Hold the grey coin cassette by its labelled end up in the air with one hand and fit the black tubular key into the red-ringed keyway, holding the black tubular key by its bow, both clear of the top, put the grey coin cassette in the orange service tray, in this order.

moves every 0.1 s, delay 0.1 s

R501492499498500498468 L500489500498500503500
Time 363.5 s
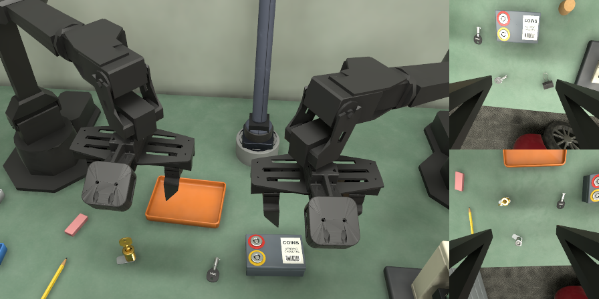C544 R472612343499600502600502492066 L529613330502600501599498490066

R505494500498494498500 L504486500500501505500
R511496500498485497500 L509482500503503510500
R520502502498471497500 L518476501508506517500
R530509505498457497500 L525472501513507525500
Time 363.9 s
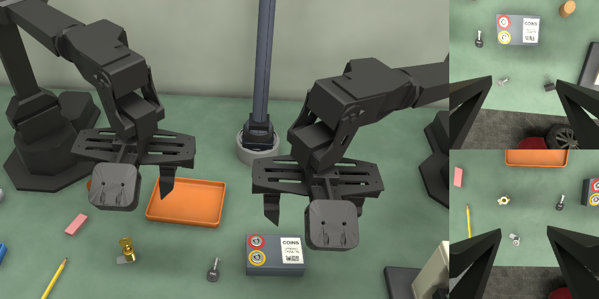C544 R473613343499600501600501501043 L529613331499600505599502487066

R537513507498447497500 L530472502516506531500
R541515507498441497500 L531474504516504535500
R542516506498439496500 L531474506514500538500
R542516506498439496500 L530474507510496540500
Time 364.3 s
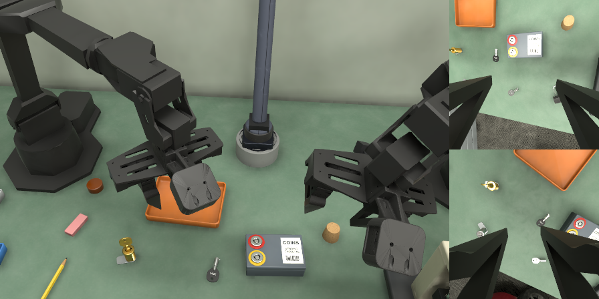C544 R483619345499600501582500557034 L538609331471593524593534483066

R541516506498439496500 L527474506507494537500
R542515507497439496500 L521477505505493530500
R542516508497439496500 L514481504503495521500
R542516508497439496500
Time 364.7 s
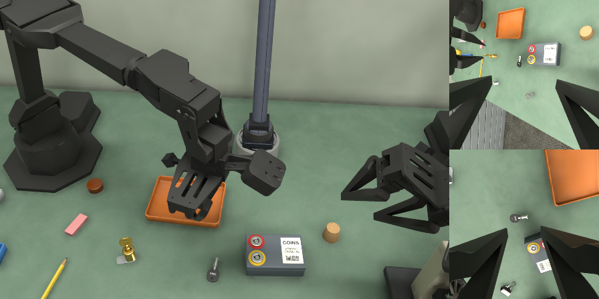C544 R494627347501600501525499597034 L546605332440574530576565492066

R541516508497440496500 L503487503
R539516508497440496500
R539516508497440496500 L501488501498499503500
R539516508497440496500
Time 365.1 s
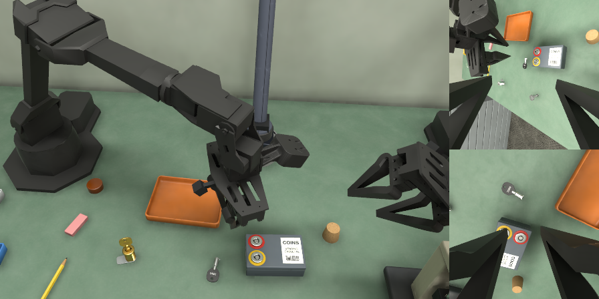C544 R506635350502600501456500590034 L547604333435570531572569495066

R536513507497447496500
R530508506498458496500
R522501503498472496500
R514496501
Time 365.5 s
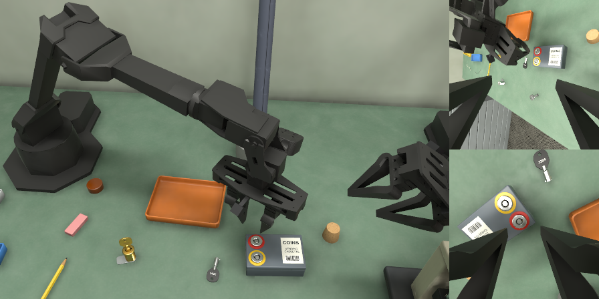C544 R514642352502600501416501555034 L547604333435569531572569495066

hold
hold
R506491500
R504498501499500498500
R502506502500500499500
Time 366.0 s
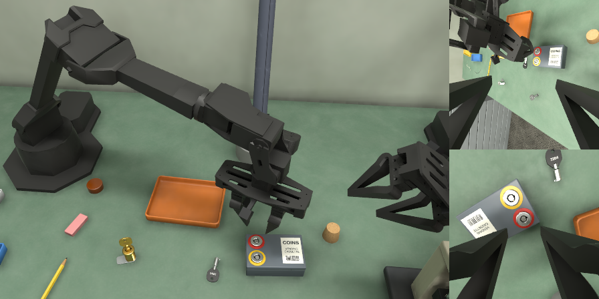C544 R516643352503600501410502544034 L547604333435569531572569495066

R501516503500501499500
R501523503
R502521502
R503515501
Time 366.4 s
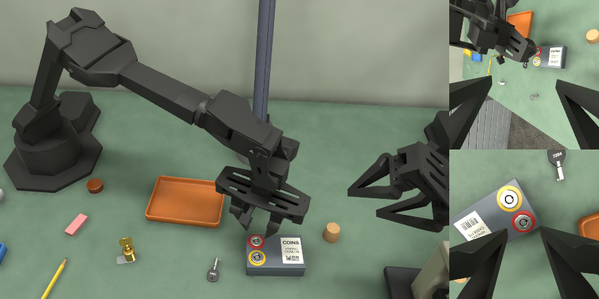C544 R516648352503600501411502545034 L547604333435569531572569495066

R503508501
R503503501500500499492
hold
hold
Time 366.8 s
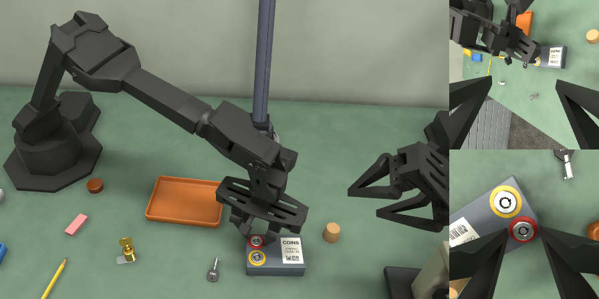C544 R516654352503600501411502545029 L547604333435569531572569495066

hold
R503495501499500499484
hold
hold
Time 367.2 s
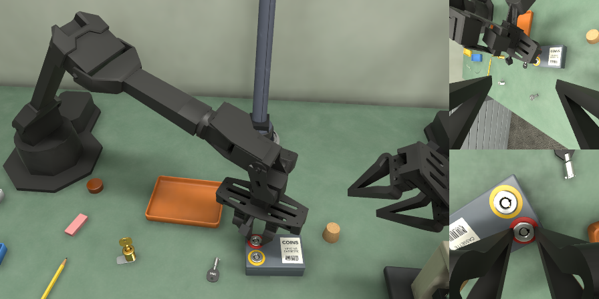C544 R516654352503600502411502545022 L547604333435569531572569495066

hold
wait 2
R505481500499500496500 L495497502499500504500
R507468498498500494500 L488504503500501505500
R501462498498500492500 L477513507500502508500
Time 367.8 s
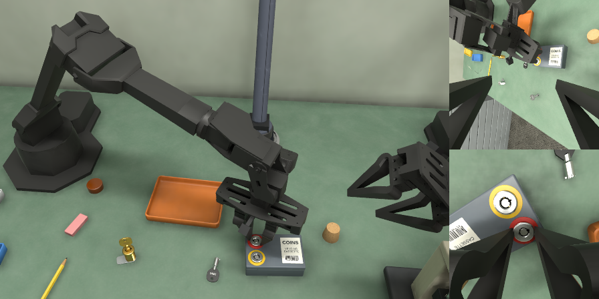C544 R516654352502600502411501545021 L547604333434569531571570495066

R493457496497500488500 L467520512501502511500
R482454495496500483500 L460524517502501513500
R472455494496502478500 L457525518502500515500
R466455493497503475500 L456524518502499515500
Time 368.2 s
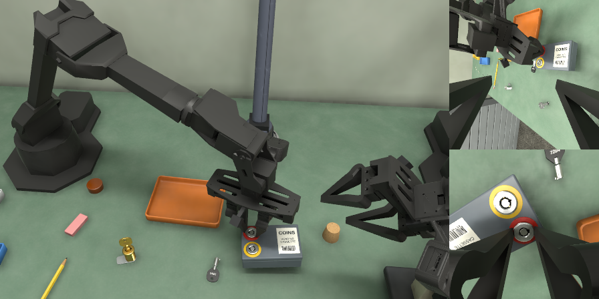C544 R513648353511599501411509544021 L537611335428561532563577495066

R465455494497503473500 L456523517502499515500
R465455496497503474500 L458521516502499513500
R466457498496503474500 L461520515502499511500
R471460500497503478500 L464516512501499509500
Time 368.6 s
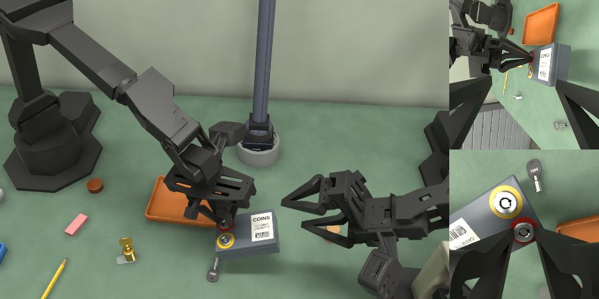C544 R501639352534594500416531545021 L524620340420549533551586496066

R478466500497503482500 L468511510500500507500
R487474499 L474506507499500505500
R495480499 L480501505
L485495502
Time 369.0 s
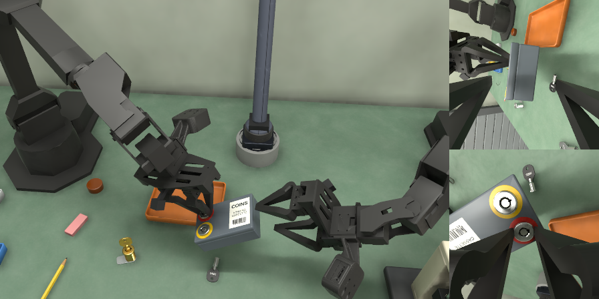C544 R493633353548588498423543547021 L516627344417545534547588498066

hold
hold
hold
L492490499497501503500
L489491500496502504500
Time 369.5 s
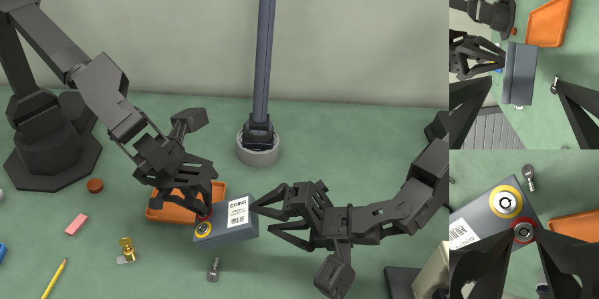C544 R493633353548588498423543547021 L514628344417545533547588498066

L483493503495503505500
L478494506495504506487
L475495507
L475494507
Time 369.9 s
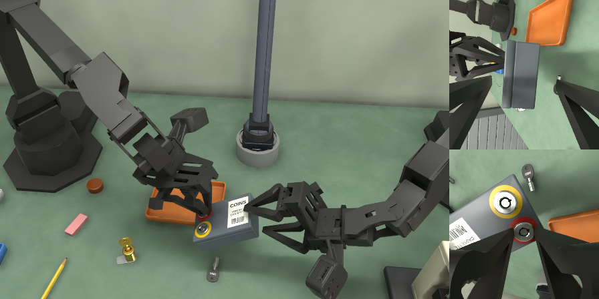C544 R493633353548588498423543547021 L512629344417544533545589495066

L479493505497501504500
L484492504497501504483
hold
hold
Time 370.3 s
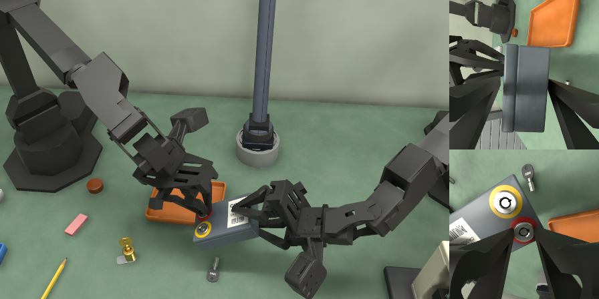C544 R493633353548588498423543547021 L506631347417543534544590492044

hold
L494488499498500503484
hold
hold
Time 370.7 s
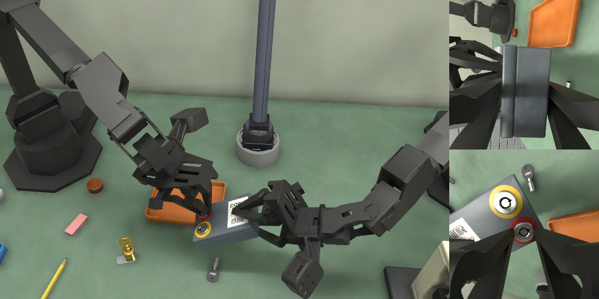C544 R493633353548588498423543547021 L505631347417543534543590492034

R502484498
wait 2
R501485499498500496512 L495488500499501503500
R501485499498500497515
R499481497
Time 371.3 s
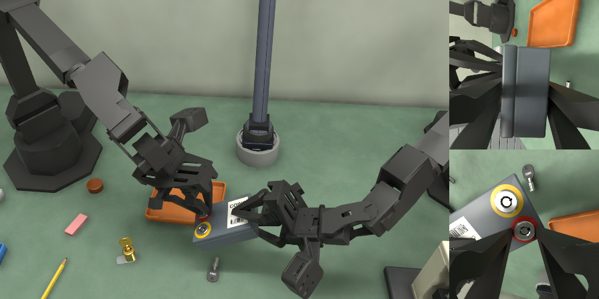C544 R493633353549587498423544547029 L505631347417544534544590492033

R497476493497501497500
R492469489497500497500
R487466483497498498500 L496483499498501503500
R479474471499495502500 L503476498494502504500
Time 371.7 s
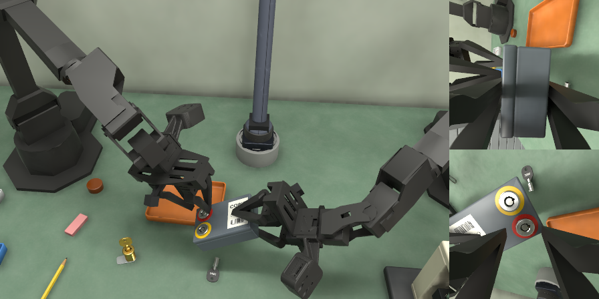C544 R491630352548588499423543546036 L505632347417544535544590492033

R471485458501493506500 L510467498488504504500
R465494447503492509500 L520458498480508504500
R465500444504492511500 L529451498472512503500
R479507456505491511500 L534451499468514502500
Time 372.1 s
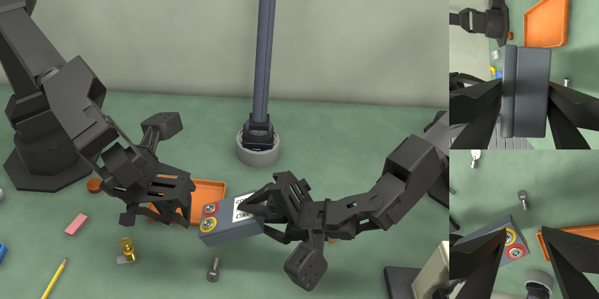C544 R483628343542591504417537541036 L508630348419547535544588483033

R500515473505490511500 L536453500466515501500
R522527493505489511500 L535454504465516501500
R538536507505489511500 L534455506465517500500
R548541516505489511500 L534456506465517500500
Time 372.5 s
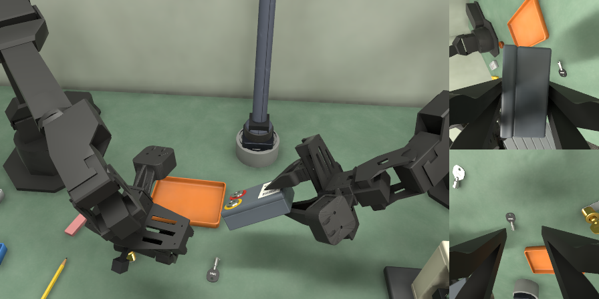C544 R480636332527595516408520534036 L520619348426561529538573443033

R550541519505490510500 L533458506466517500500
R543534516504492508500 L528463506471514500500
R532524510503494506500 L521469505478511501500
R520511504 L513476504486507502500
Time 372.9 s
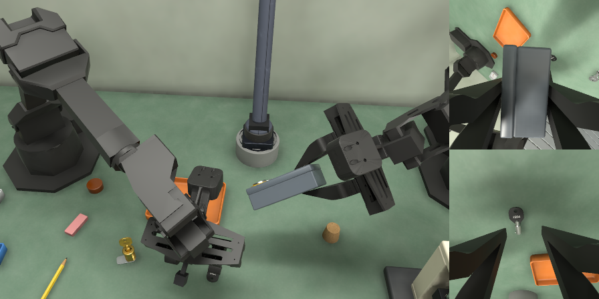C544 R494651339512596525403506525036 L530610349433571519528549417033

hold
hold
hold
R502498497499500499500
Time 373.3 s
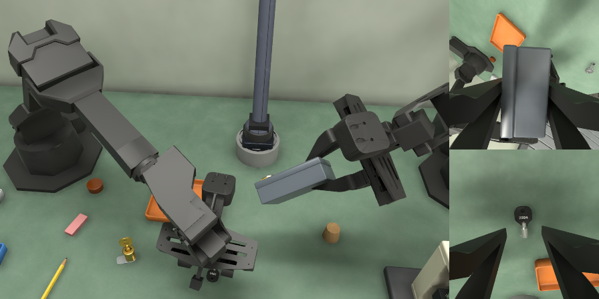C544 R496655340509596527403503523036 L532609349434573517524542413033

R500504497
R500510496500500499500
R500514496
R500513496
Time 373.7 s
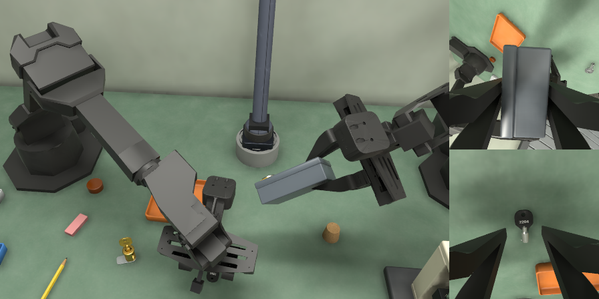C544 R496657340509596527403502523036 L532609349434573517524542413033

R500509496
R500504497
R500501497500500499494
hold
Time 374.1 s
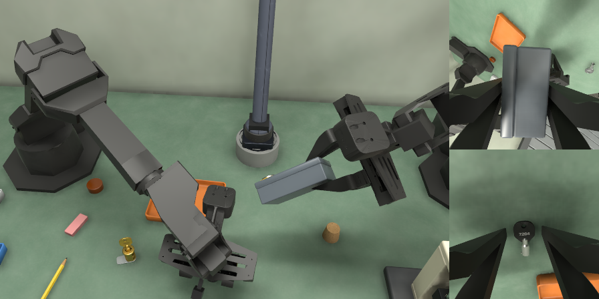C544 R496662339508596528403502523035 L532609349434573517524542413033

hold
hold
R501496497499500498495
hold
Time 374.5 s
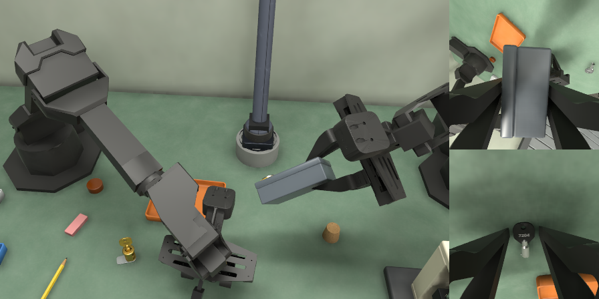C544 R496662339509596528403502522026 L532609349434573517524542413033

R500496497499500499494
hold
R499496498499500499490
R499496498499500499490
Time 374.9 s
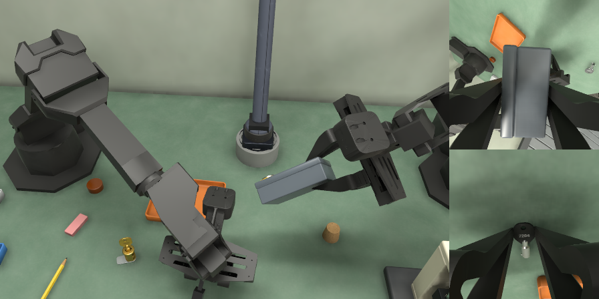C544 R497662339509596528403503522022 L532609349434573517524542413033

R499496498499500499490
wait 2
R500486500
R500476503498500498500
R498465507499502498500
R498454510499507498500
R498446514501520499500
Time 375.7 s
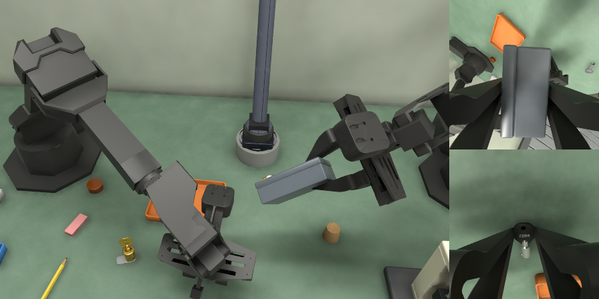C544 R495661340508595529403502523021 L532609349434573517524542413033

R497443518504534501500
R498440522506545502500
R498440524509551503500
R497440523511553504500
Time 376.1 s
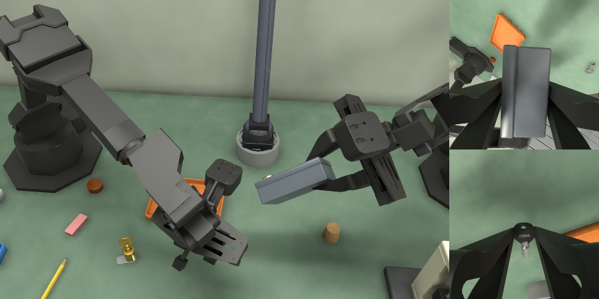C544 R494648345514594530416496553021 L532609349434573517524542413033

R496441523513554505500
R495441522515554505500
R494440523516553505500
R496441524518552505500
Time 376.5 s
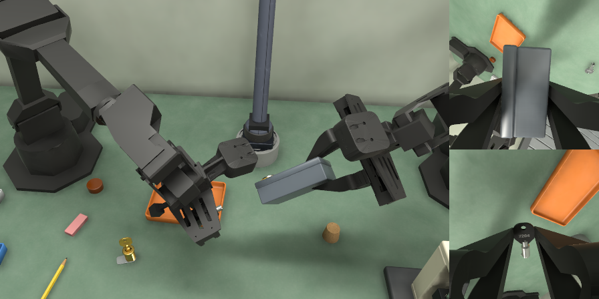C544 R493635352523592531456481588021 L532609349434573517524542413033

R502443525519551506500
R517452521522550507500
R532462518523549507500
R545467517524548506500
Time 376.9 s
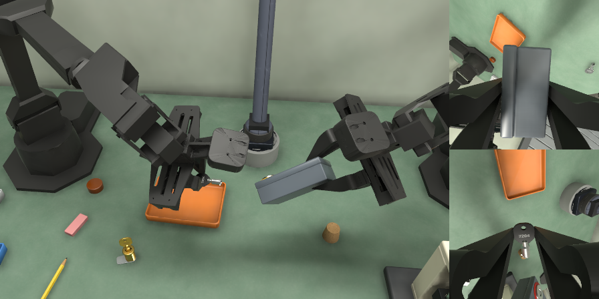C544 R493619359535588534525457587021 L532609349434573517524542413033

R551471516526547507500
R552475516528546508500
R551476515528543508500
R544479513524536506500
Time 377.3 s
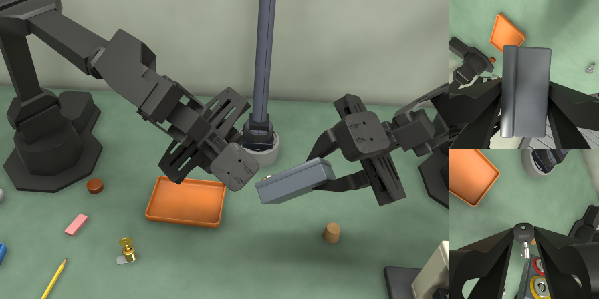C544 R506612364545582537570443543021 L532609349434573517524542413033

R534481511518526503500
R522485507510516501500
hold
hold
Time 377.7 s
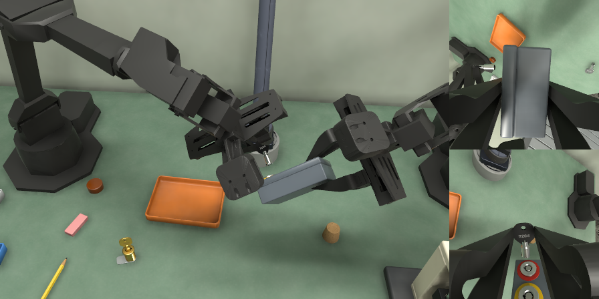C544 R517609368551577539583444504021 L532609349434573517524542413033

hold
R504489497500500497500
R503490493
R503492488501499496500
